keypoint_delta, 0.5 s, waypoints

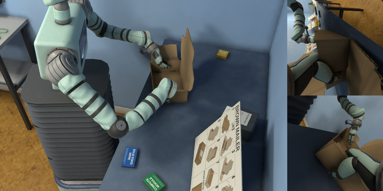R 68 1150 1126, 16 99 2, -7 -1 100, 11, tips 11 29 104, 17 53 106, 3 53 105. L 84 1136 1367, 74 67 5, -6 -1 100, 0, tips 11 -32 103, 17 -41 104, 4 -42 104. Base. Camera 1173, -3 70 71, 100 4 0

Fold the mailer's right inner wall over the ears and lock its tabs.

R507499500494501505494501496t500500500i500499499m500500500 L499503500501499505501499496t502474487i500511494m501517488 B500500500
